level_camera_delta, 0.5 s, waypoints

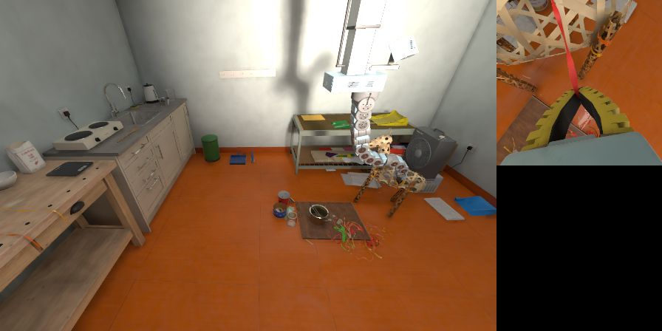R 1286 1132 1376, 36 91 20, 71 -14 -69, 0. Base. Camera 1588, -2 54 84, 100 4 0

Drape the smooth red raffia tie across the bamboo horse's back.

R509551509500500499501 B500500500
